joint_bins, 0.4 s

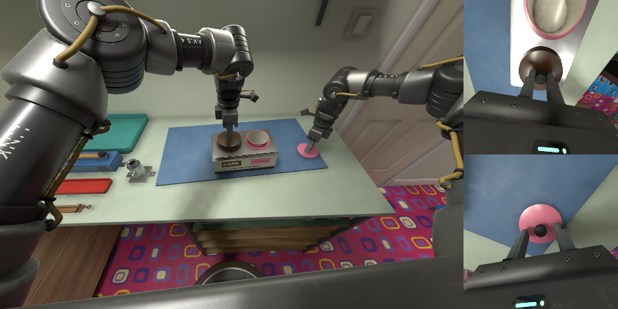R joints 108 39 -128 81 -65 18 -94, 584 -404 44, 0 0 -100, 70 -71 0, 50. L joints 116 -13 -120 65 -68 38 -101, 568 -39 159, 0 0 -100, -100 0 0, 23. Torso joints 717. Camera 129 -8 540, 66 -6 -75, -9 -100 0

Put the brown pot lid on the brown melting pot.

122 129 137 125 122 124 124 111 127 128 128 128 129 127 128 1 128
